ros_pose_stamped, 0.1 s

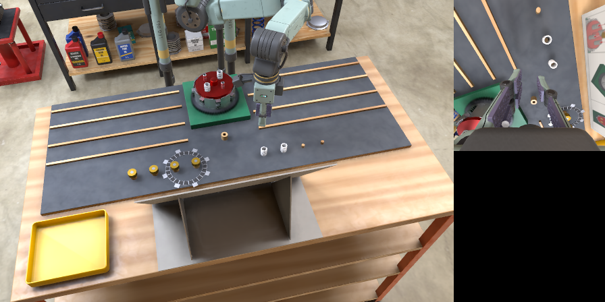R 714 115 111, -1 0 -100, 94 -35 -1, 27. Base. Camera 1438 -110 926, -60 10 -79, 20 98 -3
pose: {position: {x: 0.7143, y: 0.1147, z: 0.1111}, orientation: {x: -0.820, y: -0.572, z: 0.005, w: 0.000}}
gripper: {position: 0.0274}
base: {forward: 0.0000, left: 0.0000, turn_left: 0.000}

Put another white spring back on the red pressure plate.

pose: {position: {x: 0.7510, y: 0.1451, z: 0.0919}, orientation: {x: -0.887, y: -0.461, z: -0.001, w: 0.001}}
base: {forward: -0.0001, left: 0.0000, turn_left: 0.000}
